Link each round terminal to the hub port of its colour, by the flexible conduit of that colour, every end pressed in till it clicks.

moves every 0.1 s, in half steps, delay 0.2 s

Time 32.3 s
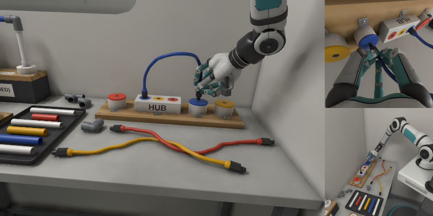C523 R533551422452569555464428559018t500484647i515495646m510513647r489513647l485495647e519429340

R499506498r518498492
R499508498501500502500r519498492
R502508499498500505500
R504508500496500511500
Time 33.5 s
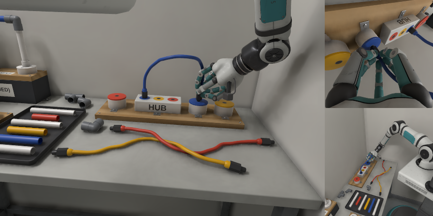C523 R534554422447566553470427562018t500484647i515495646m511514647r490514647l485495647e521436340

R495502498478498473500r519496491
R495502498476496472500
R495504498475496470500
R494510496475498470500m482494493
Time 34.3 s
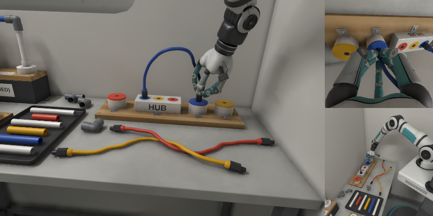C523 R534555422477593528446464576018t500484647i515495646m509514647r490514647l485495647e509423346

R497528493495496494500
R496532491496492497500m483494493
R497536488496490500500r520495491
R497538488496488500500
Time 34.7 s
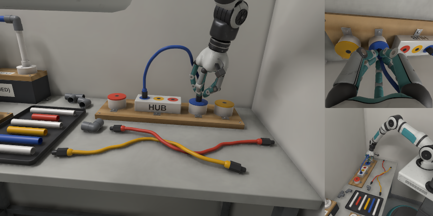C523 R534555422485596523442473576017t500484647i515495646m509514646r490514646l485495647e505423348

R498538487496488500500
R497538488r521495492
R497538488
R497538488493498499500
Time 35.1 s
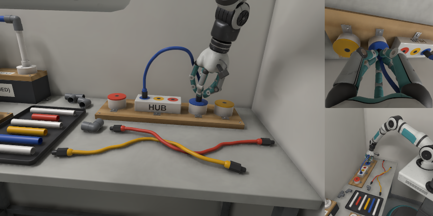C523 R534556422482596522436472571018t500484647i515495646m509514646r490514646l485495647e506424348

Rm483493494r521494492
hold
Rr522494492
R497536488t500498500i502499500m485494494r520496492l498499500
R497524495t500494500i506498500m487498495r518499493l495498500
R497514499t500491500i509497501m490501496r515503494l492497500
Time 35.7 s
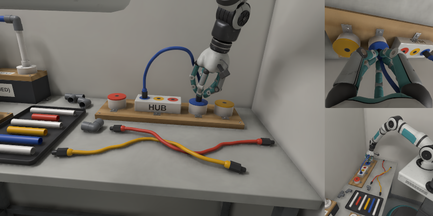C523 R534556422482596522436472571018t500484647i515495646m510514646r490514646l485495647e506424348

R497508499t500491500i509497500m492505496r513506494l491497500
R496504497i506498500m492506497r511507495
R496502497m493506498r510507496
R496502497499500498500m493506500r509507498
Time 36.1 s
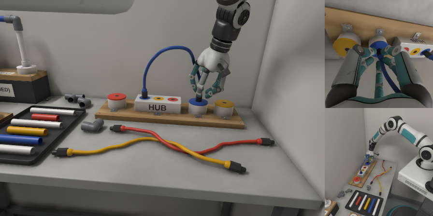C523 R535555423482596520436473571025t500475647i522493647m511515644r491515645l478493647e506424348

Rm494505501r508506499
Rm494505501r507506499
Rm495504501r507505499
R503500492m496504502r506505500
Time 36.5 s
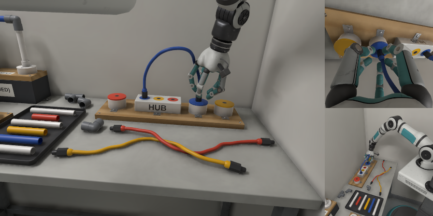C523 R535556422482596520435474572033t500473647i525492646m512520644r489520644l474491647e506424348

R518494474m497504502r505505500
R529488453498504501500m498503502r505504500
R527486441495514504500m499500501r505501499
R517486439494524510500m500495499r505493497
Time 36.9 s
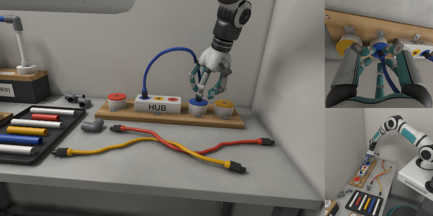C523 R536555420483596520435474572039t500473647i525492646m511525646r488525646l474491647e507423347

R498492448493530512500m504496499r503490497
R482498466491532513500m505496499r495494500
R475504476491534513500r493497501
R475504476492534515500
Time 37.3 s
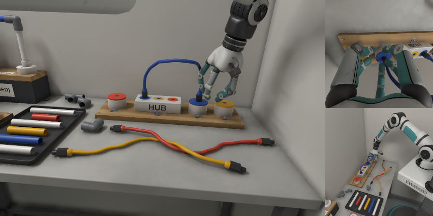C523 R539553409480596519449473582038t500473647i525492646m512524647r491525645l474491647e510418342

R475502474492534515500r497500501
R475500474489534514500
R475502474489534514500
R475502476489534514500
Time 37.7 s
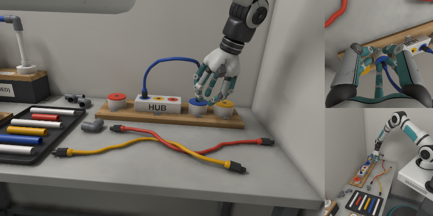C523 R534554404475595518474475593038t500473647i525492646m515522646r485522646l474491647e510416341

R475502476489534514500
R475502476489532514500
R475504474488532512500
R475502474488532512500
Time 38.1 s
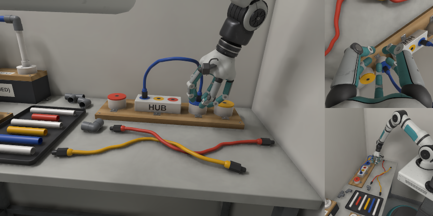C523 R529554399470594517501483598038t500473647i525492646m515522646r484522647l474491647e510414340

R475502476488534512500
R475502476488534512500
R474502477486532513500
R475502479486532513500
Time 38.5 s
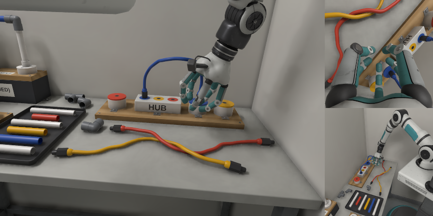C523 R523555394465592517526493596038t500473647i525492646m515522646r484522647l474491647e510412339

R474504482486532513500
R474504482486532513500
R472502482486532513500
R470502483486532513500
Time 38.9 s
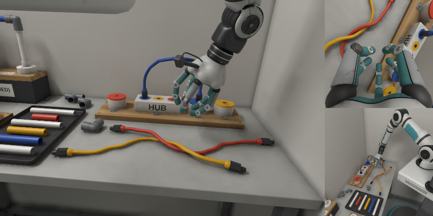C523 R518556390461591516549506587038t500473647i525492646m515522646r484522647l474491647e509412339

R471504485486532513500
R470504488484532512500
R469504490484532512500
R467504491484532512500
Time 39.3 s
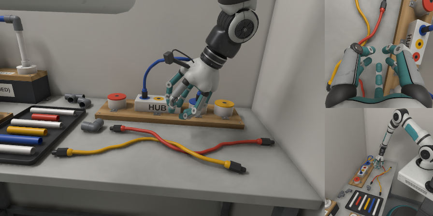C523 R511557387456588517567520571038t500473647i525492646m515522646r484522647l474491647e509411339

R467504491484532512500
R466504494484530512500
R465504497484530512500
R462504500484530512500
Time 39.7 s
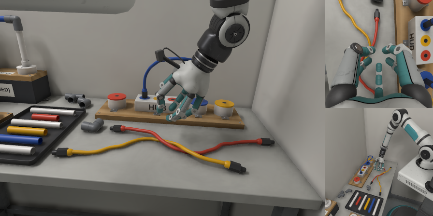C523 R504558385453586517580534550038t500473647i525492646m515522646r484522647l474491647e508412340

R461504503481530511500
R460504504481530511500
R461506505481530511500
R461506505481530511500
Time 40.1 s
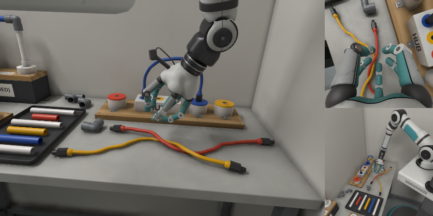C523 R496559385449585516585546525038t500473647i525492646m515522646r484522647l474491647e505412342

R459506506481530511500
R461504505481530511500
R467504505483526510500
R473502504488520508500
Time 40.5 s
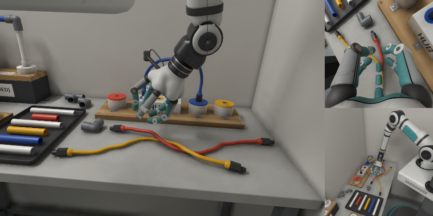C523 R488561387446583516584555499038t500473647i525492646m515522646r484522647l474491647e502414346

R481500502491514504500
R488500499495508503500
hold
hold
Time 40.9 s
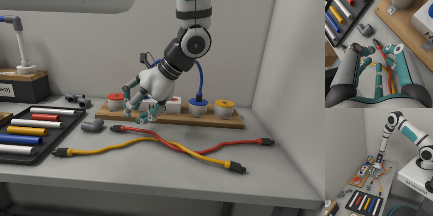C523 R481562388444581515579558479038t500473647i525492646m515522646r484522647l474491647e499415348

R501498497
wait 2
R493510499
R483522501501500502500
R478534504
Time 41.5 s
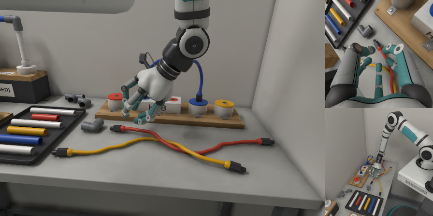C523 R481562388444581516578558478038t500473647i525492646m515522646r484522647l474491647e499415348

R477536507
R478534504500502500500
R484526503
R489516501
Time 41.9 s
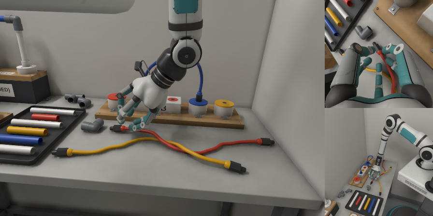C523 R476568389443581516578559478038t500473647i525492646m515522646r484522647l474491647e498421352

R493510499t500502500i499500500m500499500r501498500l502501500
R499506498t500505500i496501500m498496500r503495500l505502500
R503502496t500508500i492502500m495494500r505493500l508503500
R505500496t500505500i491503500m494492500r503496500l505502500
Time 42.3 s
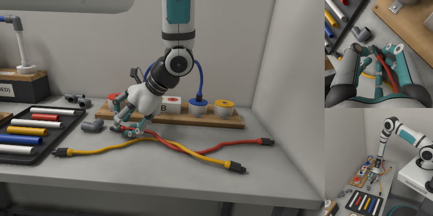C523 R473573390443581516578559477038t500473647i525492646m515522646r484522647l474491647e497425354

R505500496t500505500i495502500m497496500r503495500l506502500
Rr502498500l503501500
Rt500509496i488504494m492490493r510489493l514504493
Rt500501500i499500500m498499499r502498499l502501499
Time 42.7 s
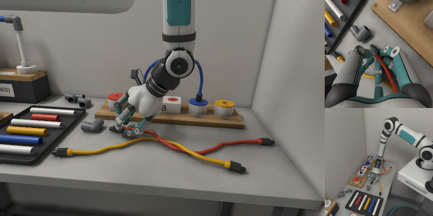C523 R474574390443581516578559477024t500480647i517494647m511516647r487516647l481494647e497425354

Rt500504498i494502497m494495497r506494496l507502497
hold
R499496498
R498488501t500502499m494496497
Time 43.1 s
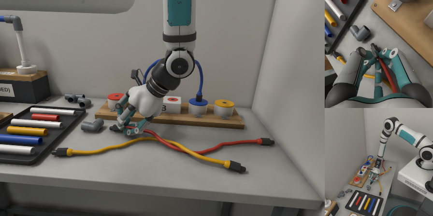C523 R474574390443581516578559477017t500485645i513496645m512512646r489512646l488496645e497425354

R499476503
R498458505r506496497
R496448506
R494448507
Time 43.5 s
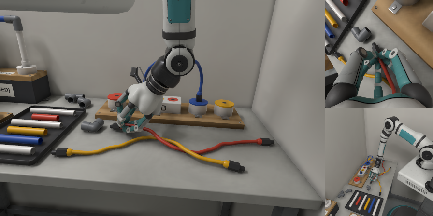C523 R474571391443581516578559477015t500486644i511496644m512511645r489511646l490496644e497423353

R496458506
R499474503
R500488500
hold
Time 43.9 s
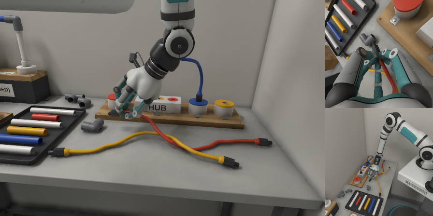C523 R473561392443581516578559477014t500486644i511496644m512511646r489511646l490496644e494415351

R501496497
hold
hold
hold
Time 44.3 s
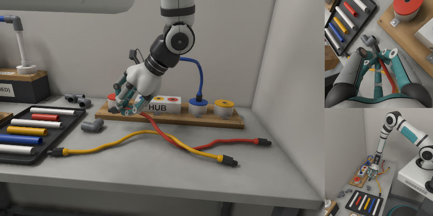C523 R473560393443581516578559478014t500486644i511496644m512511646r489511646l490496644e494414350

R499494503506496493500
R495488509510494484500
R491484513514492473500
R490480516516490468500
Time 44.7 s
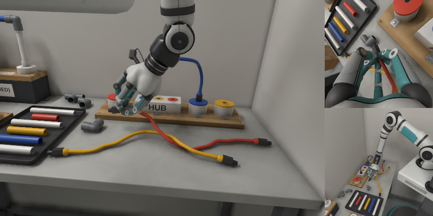C523 R473560393445582517579558479014t500486644i511496644m512511646r489511646l490496644e493413350

R488478517515488466500
R489478519513486467500
R489480519512486465500
R491480518511486466500
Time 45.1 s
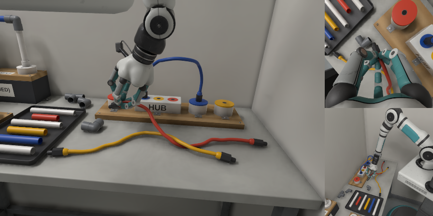C523 R471556397461589523591541491014t500486644i511496644m512511646r489511646l490496644e484405349

R490480516508484465500
R488480517508484465500
R487480519508484465500
R489482519505484464500
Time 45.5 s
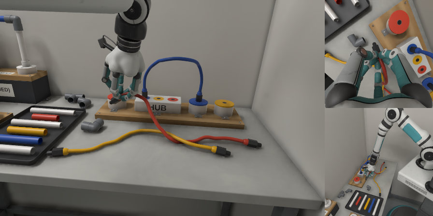C523 R469553401482595527598518504014t500487644i511496644m512511646r488511646l490496644e474399347

R489484519505484464500
R490484520506486466500
R488484521508486465500
R488486521507486463500
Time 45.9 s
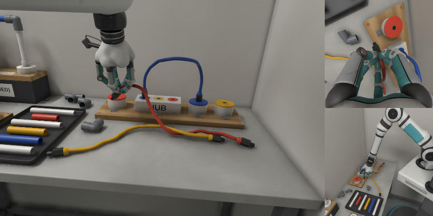C523 R467549406503595531598491516014t500487644i511496644m512511646r488511646l490497644e463396346

R486488522504486463500
R487490524500488462500
R487492524498490463500
R488494526498492463500
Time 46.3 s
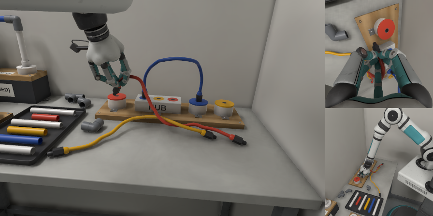C523 R465546412524590537590465525014t500487644i511496644m512511646r488511646l490497644e454397347

R486496527497494461500
R485496529495496461500
R483498530493498461500
R484500532491500462500
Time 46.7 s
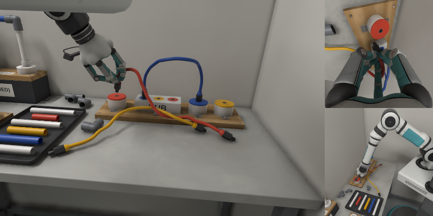C523 R463545418546581537576443531014t500487644i511496644m512511646r488511646l490497644e444403350

R486502531491504467500
R489504527491506471500
R490506520492506477500
R493510512493506486500
